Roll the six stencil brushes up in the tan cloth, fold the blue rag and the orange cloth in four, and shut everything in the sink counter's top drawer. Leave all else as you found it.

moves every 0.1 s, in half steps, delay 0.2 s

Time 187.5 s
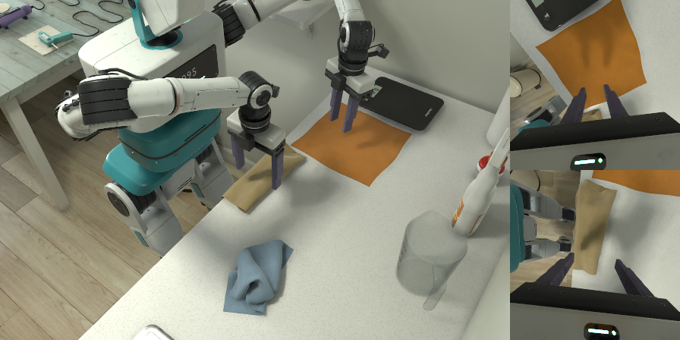C547 R492714442501600502579501439100e431621400 L547713485496600498556501417044e541642561

R521506539 L527504503501470496500
R517510532 L526502505503472494500
R511510524499500499500 L521502503501478496500
R506506514 L514502502500484497500
R502502507 L507502501501492499500
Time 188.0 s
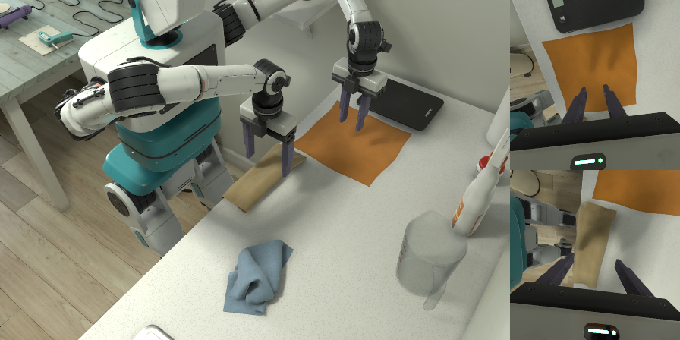C547 R498716453500600501579501439100e442621409 L555714487500600499576500435041e541641561

hold
hold
hold
hold
hold
R500502500500500500493
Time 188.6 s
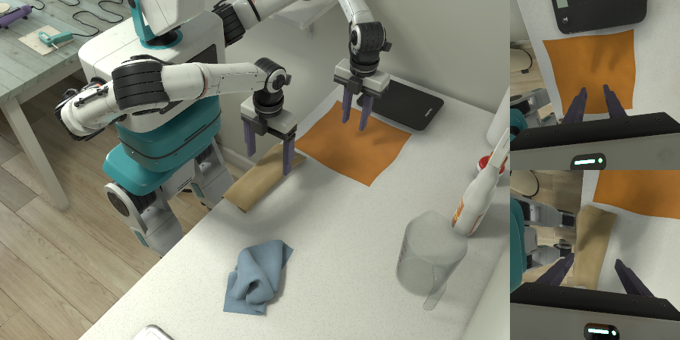C547 R498716454500600500579500439100e443621410 L556714487501600500580500439041e541641560

R500508500500502500500
R500512500500504500478
R499512501
R500510503500502500500
R500510503500504500500
R500512500
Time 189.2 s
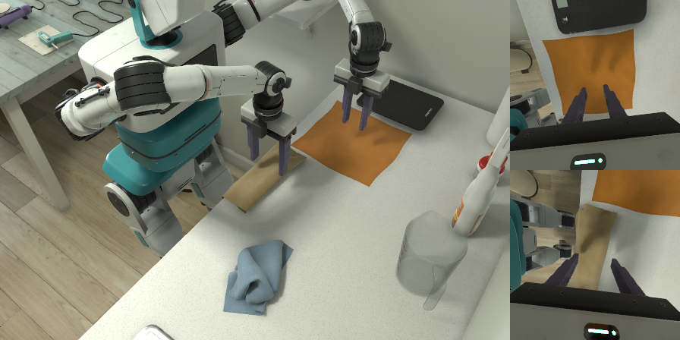C547 R498719454500600500578500437078e444622411 L556714487501600500580500439041e541641560

R497512500501502501500
R499510501
R500510500500502500500
R500512500499502499497
R500512500500502500500
